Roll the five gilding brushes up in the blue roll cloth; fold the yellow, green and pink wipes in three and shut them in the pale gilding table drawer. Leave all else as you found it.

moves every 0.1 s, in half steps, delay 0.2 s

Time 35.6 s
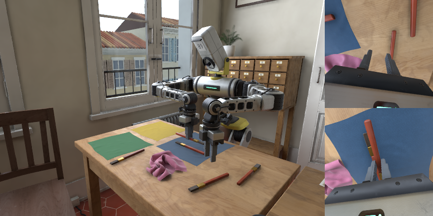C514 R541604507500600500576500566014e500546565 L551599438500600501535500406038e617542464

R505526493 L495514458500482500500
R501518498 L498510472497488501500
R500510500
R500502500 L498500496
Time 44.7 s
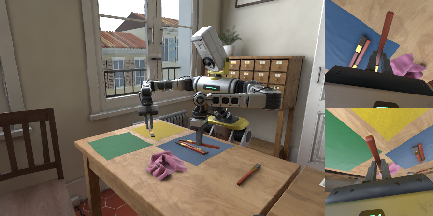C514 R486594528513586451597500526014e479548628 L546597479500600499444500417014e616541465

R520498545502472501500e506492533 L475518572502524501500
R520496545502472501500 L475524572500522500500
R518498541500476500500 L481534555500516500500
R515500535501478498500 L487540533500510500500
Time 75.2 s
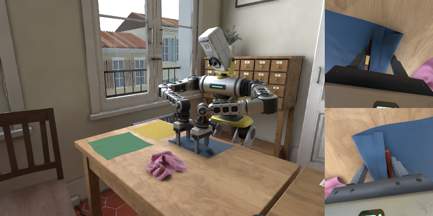C514 R532613516500600500576500566061e508550583 L553614492500600500425500434061e623549478

L498500499
R498500499500500500492 L498500499500500500492
hold
hold
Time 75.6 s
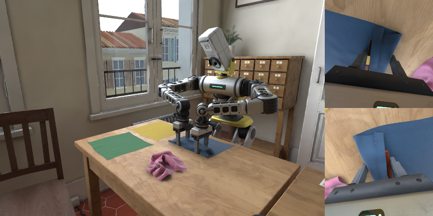C514 R531613516500600500575500566060e508550583 L552613492500600500425500434059e623549478

hold
hold
R502502501500500500504
hold
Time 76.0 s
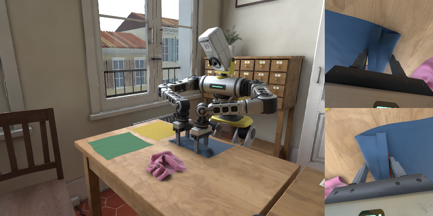C514 R531613516500600500575500566060e508550583 L552613492500600500425500434059e623549478

hold
hold
hold
R500500500
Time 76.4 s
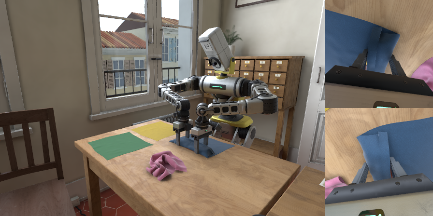C514 R531613516500600500576500565060e508550583 L552613492500600500424500434059e623549478

hold
hold
hold
hold
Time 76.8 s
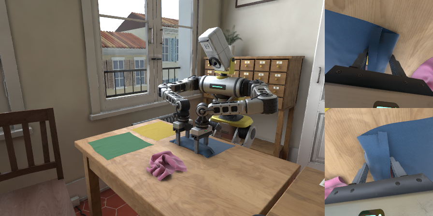C514 R531613516500600500576500566060e508550583 L552613492500600500425500434059e623549478

hold
R500500500500500500490 L500500500500500500490
hold
hold
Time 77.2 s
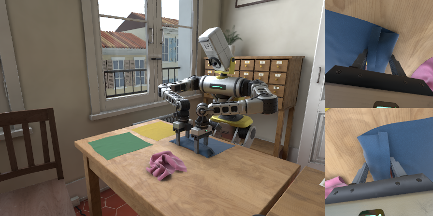C514 R531613516500600500576500566059e508550583 L552613492500600500425500434059e623549478

hold
hold
hold
hold
hold
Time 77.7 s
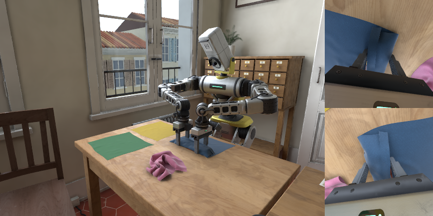C514 R531613516500600500576500566059e508550583 L552613492500600500425500434059e623549478

hold
hold
hold
hold
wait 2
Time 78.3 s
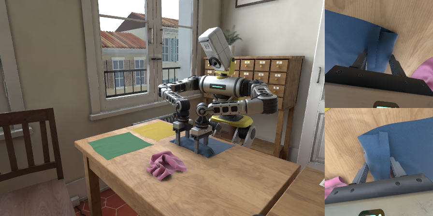C514 R531613516500600500576500566059e508550583 L552613492500600500425500434059e623549478

hold
hold
hold
hold
R502502501500500500510 L500500500500500500510
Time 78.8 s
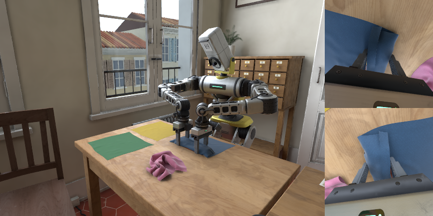C514 R531613516500600500576500566059e508550583 L552613492500600500425500434059e623549478

R502500501500500500503 L500500500500500500503
R498500499
hold
hold
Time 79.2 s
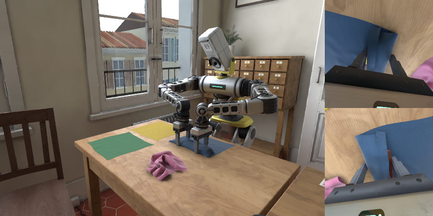C514 R531613516500600500576500566069e508550583 L552613492500600500424500434062e623549478

hold
hold
hold
R500500500500500500514 L500500500500500500514
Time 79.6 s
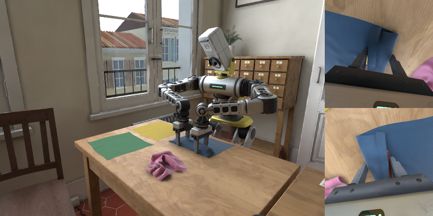C514 R531613516500600500576500566062e508550583 L552613492500600500425500434062e623549478

hold
L500498500
hold
hold
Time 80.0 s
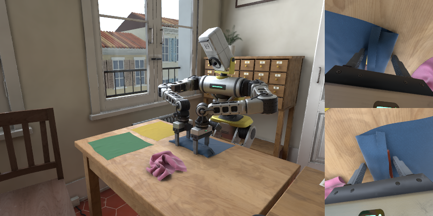C514 R531613516500600500576500566076e508550583 L552613492500600500425500434076e623549478

hold
R500482500 L500484500
R500462500 L502464501
R504448505 L508450503
R508448513500500500491 L517446507500500500491
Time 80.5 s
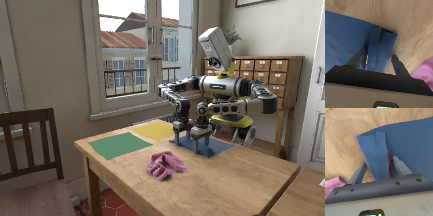C514 R531611515500600500576500566076e507548583 L552611492500600500425500434076e623547478

R521460534 L540458516
R533476554500498500489 L562476526500498500484
R542486566e477488533 L576488530
R546492571502498501491e478488531 L581492531501498498491
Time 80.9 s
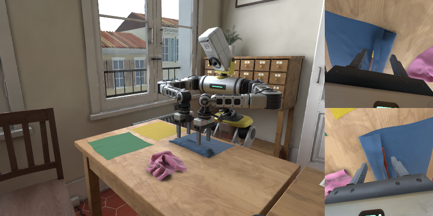C514 R535601521500600500575500566058e504544588 L559601494500600500425500434059e631544476

R547496573e481494528 L582494532
R546496575501500498492e485494529 L583496535501498498491
R547498573501500498500 L581498534
R545506569501498498493 L578504532500500500494
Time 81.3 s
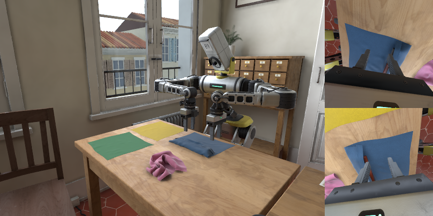C514 R545599537499600500574501567041e500542594 L577599502500600500426500433041e646543475

R536520557 L564520527
R528532541 L547532520501500498497
R519534525 L530534513
R511528515 L519528508
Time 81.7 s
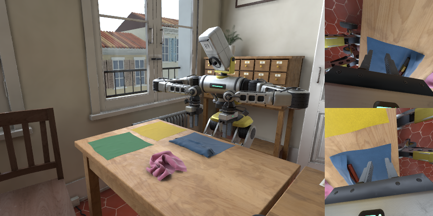C514 R553602550500600499574500567034e498544598 L592602508499600499426499433032e658544477

R504516508 L508516503
R502504501500500500497
R500500500
hold
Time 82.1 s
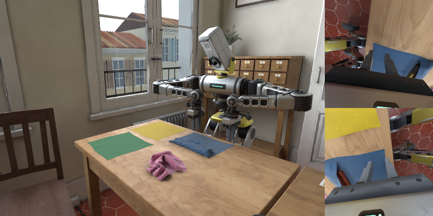C514 R555606553500600500574500567034e498546598 L595607510500600500426500433032e659546477

hold
hold
hold
hold
hold
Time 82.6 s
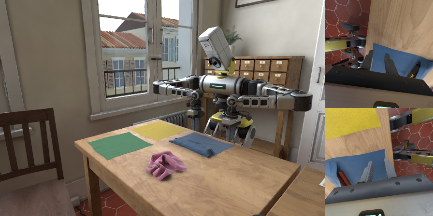C514 R555606553500600500574500567031e498546598 L595606510500600500426500433032e659546477

hold
R498508499 L499508502
R498518499 L497518501
R498522499 L496522499
R499522502 L496522499
R498522499 L496522499
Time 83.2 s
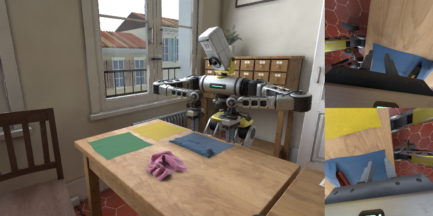C514 R555609553500600500574500567031e498548598 L595609510500600500426500433032e658547477

R498520499 L498520499
R500512500 L500512500
hold
hold
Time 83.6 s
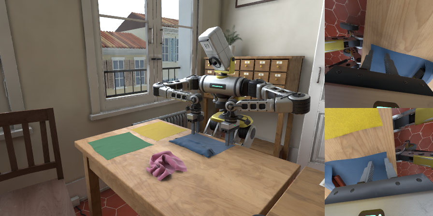C514 R555613553500600500574500567031e499550598 L594614510500600500426500433032e658549477

hold
hold
hold
L500498500
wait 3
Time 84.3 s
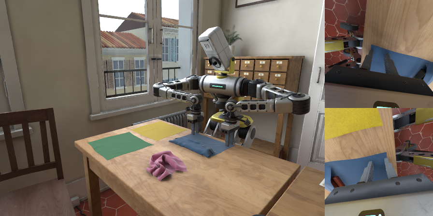C514 R555613553500600500574500567031e499550598 L594613510500600500426500433032e658549477

R500502500
R500504500 L500502500
R500506500 L500504500
R500506500 L499504502
R498508499500500500494 L498502499500500500495
R497508498 L495502497
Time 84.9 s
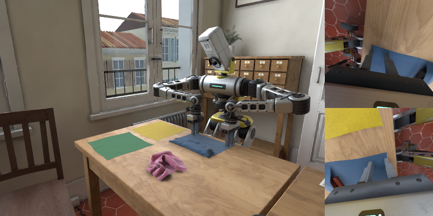C514 R555614553500600500574500567031e499551598 L594614510500600500426500433032e657549477

R495508497502500501495 L493504495500498500493
R493508495 L493504495
R493506495500500500494 L496504495500500500495
R493506495 L496504495
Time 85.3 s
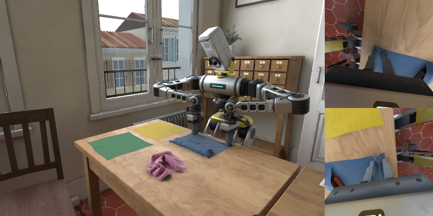C514 R554614553500600500574500568021e499550598 L593614509500600500426500432020e657549477

R493506495500502500495 L496504495500500500495
R493506495 L496506495
R493506495500500500497 L496504495500500500497
R493506495 L496504495
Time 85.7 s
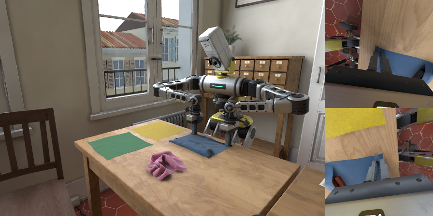C514 R553614552500600500574500567010e499550598 L592614508500600500426500433010e656549477

L496506495500500500495
hold
hold
hold
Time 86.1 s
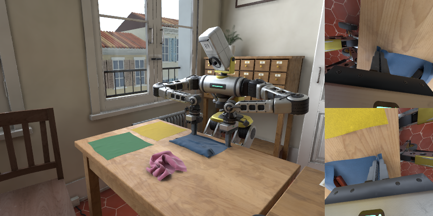C514 R553614551500600500574500568006e498550598 L592614508500600500426500433002e656549477

R497508498 L499504497
hold
hold
L500506500
hold
hold
hold
R497508501
hold
hold
L501504498
hold
L500506500
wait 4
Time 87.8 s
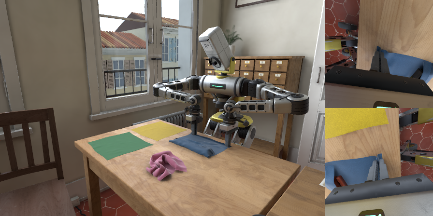C514 R553614551500600500574500568006e498550598 L592614508500600500426500433002e656549477

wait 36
R500500500500500500500
hold
hold
R498502499500500500495
hold
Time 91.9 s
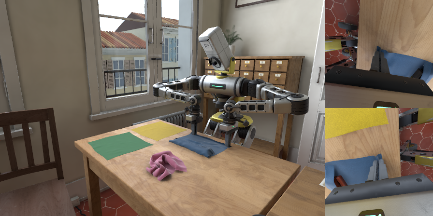C514 R553614551500600500574500568005e498550598 L592614508500600500426500433002e656549477

R500502500500500500508
hold
R500500500
R500500500500500500497
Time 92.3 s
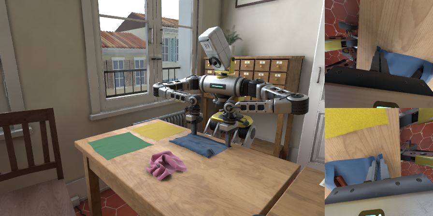C514 R553614551500600500574500568010e498550598 L592614508500600500426500433002e656549477

hold
R498502499500500500506
hold
hold
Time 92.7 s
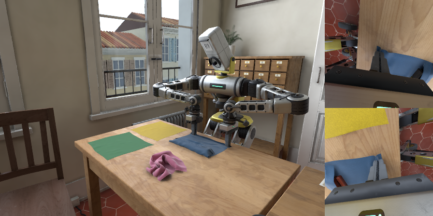C514 R553614551500600500574500568007e498550598 L592614508500600500426500433002e656549477

R500500500500500500495
R500500500500500500495
hold
hold
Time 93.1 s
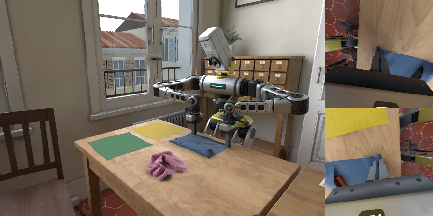C514 R553614551500600500574500568002e498550598 L592614508500600500426500433002e656549477

hold
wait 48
R497494498502502501500 L498492496
R493484495 L495480494
R488470492 L491464492
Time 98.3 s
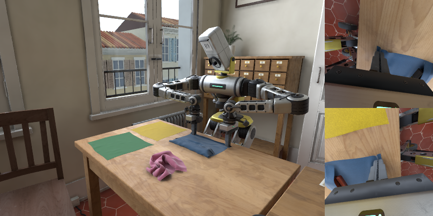C514 R552613551500600500574500567002e498550598 L591613507500600500426500433002e656549477

R485458490 L486454488
R481450485 L481448485
R478448482 L478446482
R475450480 L476446479
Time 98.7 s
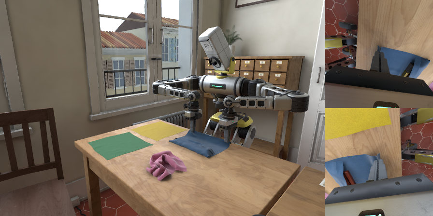C514 R549605549500600500574500567002e498545599 L588604505500600500426500433002e655546476

R473454476 L471450475
R469456474 L469456471
R466460472 L465458469
R464464468 L464462468
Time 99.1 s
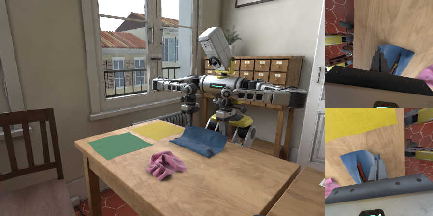C514 R543594543500600500574500567002e498540599 L582593499500600500426500433002e650542476

R462470467 L461466466500500500500
R459474464 L457474463e468480500
R457480463e507484490 L457480461e464486499
R456486462 L455484459e463494501
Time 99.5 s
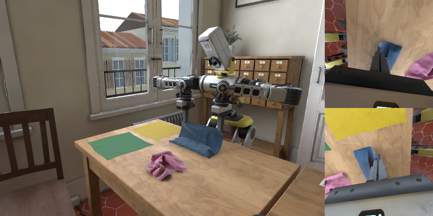C514 R535587536500600501574499567002e498537598 L574585492500600501426501433002e643538475

R456490462 L455490459e464492502
R456502462 L455500459
R456510462 L455510459
R456516462 L457518461
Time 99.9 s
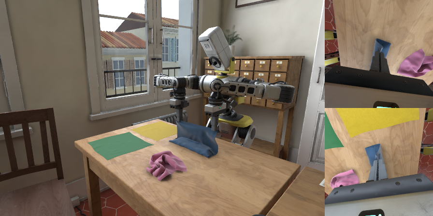C514 R525585527500600501574499567002e500536594 L564583483500600501426501433002e635537476

R457522463 L456522462
R462530467 L461532466
R466538472 L464540468
R469542474 L467544470
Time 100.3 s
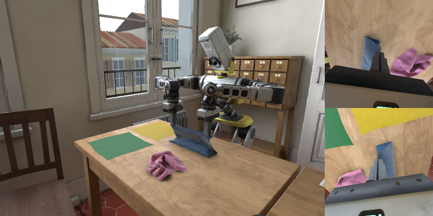C514 R516590519501600501574499567002e503538590 L554588475501600501426501433002e626539477

R473546476 L471548475
R476552481 L478552480
R483556486 L481556485
R490552493e505516496 L488554492
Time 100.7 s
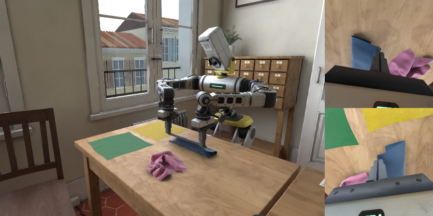C514 R510600514500600501574499567002e505544586 L548599469500600501426501433002e619544479

R496546499e501514498 L495546497e492514504
R499532502 L498534499
R501524503 L500524500
R502512501 L502514501
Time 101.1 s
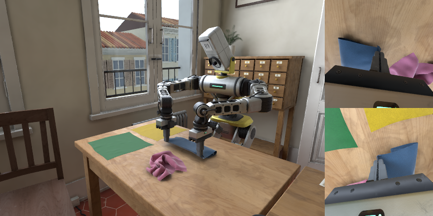C514 R509610513500600500574500567002e506548585 L546609468500600500426500433002e617548480

L502504501
hold
hold
hold
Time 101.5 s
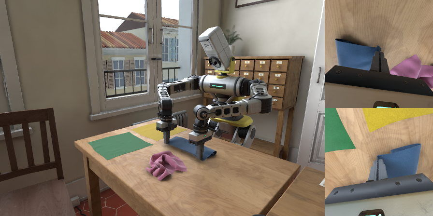C514 R509611513500600500574500567002e506549585 L546611468500600500426500433002e617549480

hold
hold
R498504499 L499508497
R497508498499500502500 L499514497
L498512499
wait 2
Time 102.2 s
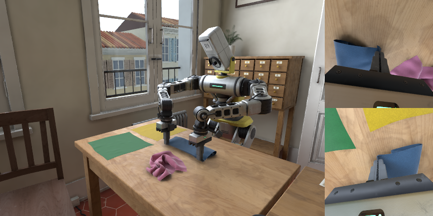C514 R509612513499600500574501567002e506549585 L546612468500600500426500433002e617550480

hold
R500500500500500500524 L500500500500498500524
hold
hold
hold
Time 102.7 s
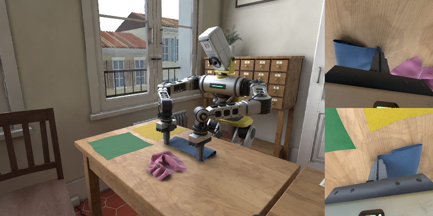C514 R509612513499600500574501567024e506549585 L546612468500600500427500432026e617550480

hold
hold
R500498500 L500496500500502500507
R500482500 L500478500
R499462502500500500504 L501458503500500500519
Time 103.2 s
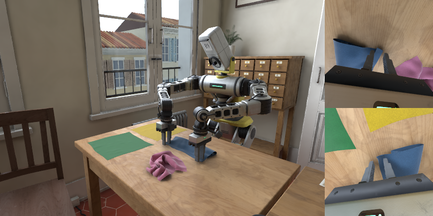C514 R509612513499600500574501567026e506549585 L546612468500600500426500432027e617550480

R496448509498500499500 L499446516
R493442514495502497500 L497444532500500500516
R486452527490508490500 L494460559
R483466535485510487500 L492480579500502500515e492486502
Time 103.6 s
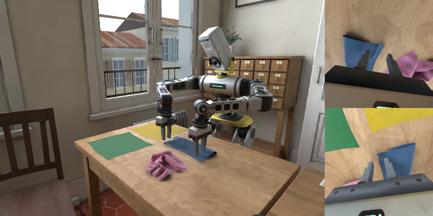C514 R508602515500600498575501567030e504545588 L546602471500600500426500433062e618545479

R479476541481512485500 L489488590
R479478544480512484503e465502583 L489490590500502500515
R478478543481512485500e472500580 L490496585
R480478540481512485500 L489506580
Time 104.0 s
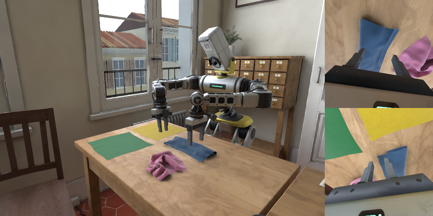C514 R504595524510598484580501560033e495545605 L544598490500600500425499433092e615543480

R485482533484510489500 L490518556503502499500
R489486524490506493500 L491522530
R495496511496502495500 L497518512
R498500503 L499506502500500500500
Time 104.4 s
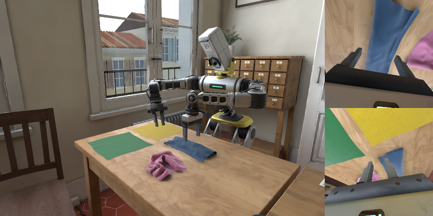C514 R500591531517594472584501554033e492546618 L541601503500600500425500434092e611545482

R500500500500500500500
hold
L500502500500500500492
L500514500
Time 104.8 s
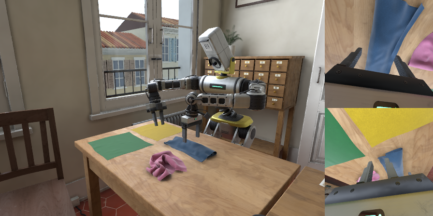C514 R500591531518594471585500553033e492546619 L541602503500600500425500434092e611546482

L502528501500500500495
L502536501
L502538501
L502536501
